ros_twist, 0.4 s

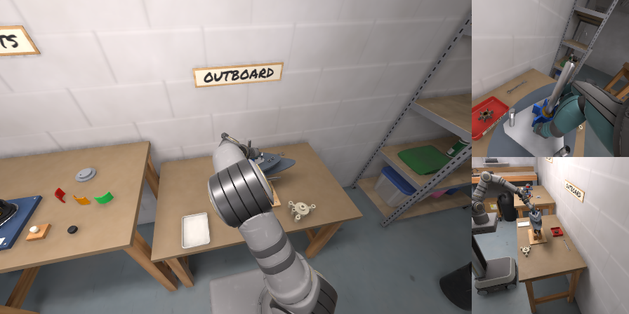R 569 -30 290, 45 2 -89, 7 -100 1, 29, tips 13 10 104, 13 67 105, 6 36 61. Base. Head -12 44. Camera 20 142 850, 70 -15 -69, -21 -98 0

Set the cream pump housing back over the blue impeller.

twist: {linear: {x: -0.002, y: 0.000, z: 0.023}, angular: {x: 0.01, y: 0.00, z: 0.00}}
gripper: {position: 0.029}
thumb: {thumb_x: 0.000, thumb_y: 0.000, thumb_z: 0.000}
index: {index_x: 0.000, index_y: 0.000, index_z: 0.000}
middle: {middle_x: 0.000, middle_y: 0.000, middle_z: 0.000}
cmd_vel: {linear: {x: 0.000, y: 0.000}, angular: {z: 0.000}}
head: {pan: 0.00, tilt: 0.00}
